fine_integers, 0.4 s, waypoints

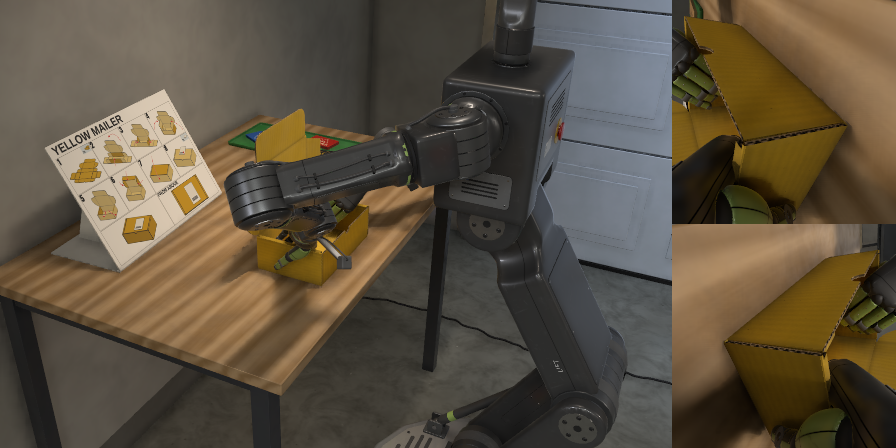R 435 -142 830, 64 -14 -75, -2 98 -20, 5, tips 15 49 123, 21 70 124, 5 68 125, -12 66 121, -27 87 110. L 432 113 828, 64 20 -74, -6 97 22, 5, tips 13 -47 123, 21 -68 124, 4 -67 124, -12 -65 121, -28 -68 109. Base. Camera -249 1250 1655, 38 -79 -48, -90 -44 1
43492,-14220,82967,-1091,24375,-2365,501,1477,4878,12291,2086,6989,12446,461,6768,12457,-1226,6630,12113,-2744,8658,10980,43241,11293,82840,258,24264,2902,523,1338,-4724,12295,2072,-6814,12440,404,-6680,12400,-1249,-6522,12143,-2791,-6785,10922,0,0,0

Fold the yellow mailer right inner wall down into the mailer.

43466,-14203,82564,-1098,24364,-2352,0,1639,6555,11509,2067,6310,12256,471,6193,12294,-1227,6590,12108,-2722,8605,10983,43210,11306,82408,254,24239,2878,0,1459,-6530,11397,2060,-6216,12253,411,-6245,12272,-1235,-6330,12077,-2785,-6800,10923,0,0,0
